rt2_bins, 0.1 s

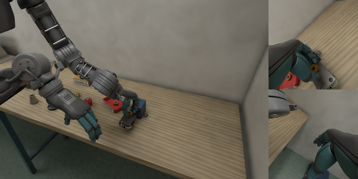R 459 -23 200, 0 0 -100, 100 0 0, 96, tips 15 -12 123, 21 106 124, 4 106 125, -13 107 122. L 507 220 80, 2 -1 -100, -28 -96 1, 25, tips 15 -27 125, 24 -67 125, 7 -66 126, -10 -40 66. Base. Camera 763 -308 597, -34 76 -56, 92 40 -1

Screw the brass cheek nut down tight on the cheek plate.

0 128 128 128 128 128 128 0 128 128 128 128 128 128 128 128 128 128 128 128 128 128 128 128 128 97 233 128 125 127 128 129 128 128 128 127 128 128 128 128 128 128
